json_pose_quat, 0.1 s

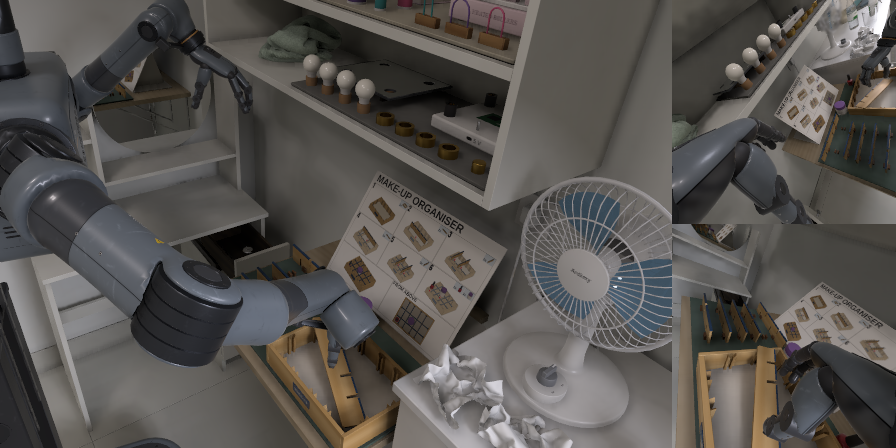R 521 -228 903, -5 14 -99, 60 79 8, 60, tips 17 8 124, 27 85 125, 6 85 125, -13 40 67. L 430 302 1214, 0 0 -100, -92 39 0, 96, tips 17 13 122, 29 -106 123, 6 -107 125, -18 -107 121. Base. Camera 178 -910 1669, 36 76 -54, 92 -39 6
{"right": {"position": [0.521, -0.228, 0.903], "rotation": [0.046, -0.315, -0.946, -0.058], "gripper": 0.060, "thumb": [0.017, 0.008, 0.124], "index": [0.027, 0.085, 0.125], "middle": [0.006, 0.085, 0.125], "ring": [-0.013, 0.040, 0.067]}, "left": {"position": [0.430, 0.302, 1.214], "rotation": [0.002, 0.553, -0.833, 0.000], "gripper": 0.096, "thumb": [0.017, 0.013, 0.122], "index": [0.029, -0.106, 0.123], "middle": [0.006, -0.107, 0.125], "ring": [-0.018, -0.107, 0.121]}, "base": [0.000, 0.000, 0.000]}

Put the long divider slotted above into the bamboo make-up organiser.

{"right": {"position": [0.523, -0.229, 0.903], "rotation": [0.051, -0.393, -0.916, -0.059], "gripper": 0.061, "index": [0.028, 0.085, 0.125], "ring": [-0.013, 0.040, 0.066]}, "left": {"position": [0.430, 0.302, 1.213]}}
